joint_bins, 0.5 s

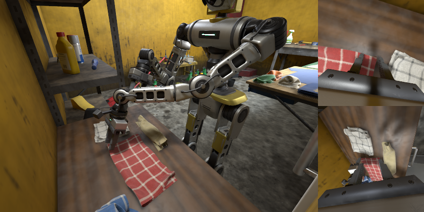R joints 15 13 -18 126 21 -102 -62, 434 -127 973, 48 24 -84, -87 3 -49, 44. L joints 52 -13 -38 38 7 -69 -143, 615 0 851, 41 3 -91, 3 -100 -2, 42. Torso joints 484. Base. Camera 685 517 1269, -46 -76 -46, -85 52 -2

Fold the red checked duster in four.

128 128 128 128 128 128 128 102 130 126 128 121 128 133 128 98 128 128 128 128
